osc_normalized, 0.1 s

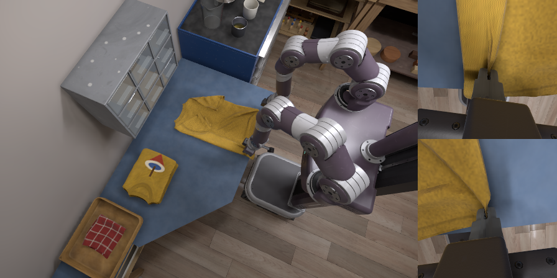R 342 -189 789, 21 2 -98, 4 -100 -1, 3. L 340 47 782, 10 -5 -99, -9 -99 4, 3. Base. Camera 381 450 1957, 14 -30 -94, -91 -41 0

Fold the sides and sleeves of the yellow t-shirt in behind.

[-0.002, 0.005, -0.003, 0.000, 0.000, 0.000, 0.89, -0.001, -0.003, -0.004, -0.001, 0.005, -0.001, 0.89, 0.000, 0.000, 0.000]
